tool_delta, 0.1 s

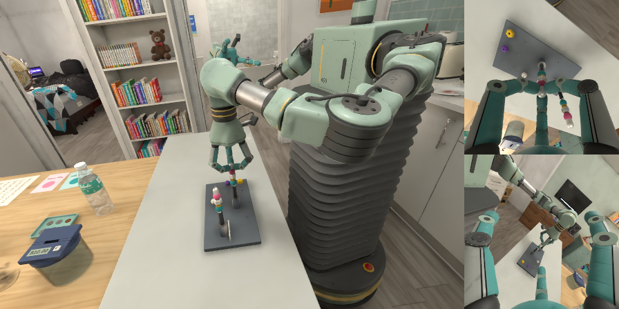R 7 115 837, 35 7 -94, -93 -13 -35, 142, tips 0 -82 147, 71 41 147, -71 41 147. L -37 335 489, 0 100 -1, 91 -1 -41, 8, tips 0 12 131, 10 -6 131, -11 -6 131. Base. Camera 492, -5 51 86, 99 11 0

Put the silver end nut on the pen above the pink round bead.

R500500500 L500501501500500568492t500497498i496502497m506503496 B500500500
